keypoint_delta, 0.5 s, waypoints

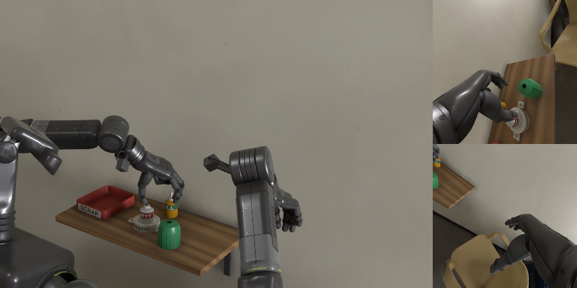R 130 734 1287, 0 100 0, 56 0 83, 96, tips 15 -12 123, 21 106 124, 4 106 125, -13 107 122, -28 104 102. L -115 850 1664, 3 98 17, -99 6 -13, 64, tips 15 -7 125, 24 -87 126, 6 -86 126, -10 -40 66, -22 -39 59. Base. Camera 962, 1 38 92, 100 -4 0

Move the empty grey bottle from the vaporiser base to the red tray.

R500500500 L452506537532490570521498465t500501500i500500500m500500500r500500499l500500500 B500500500
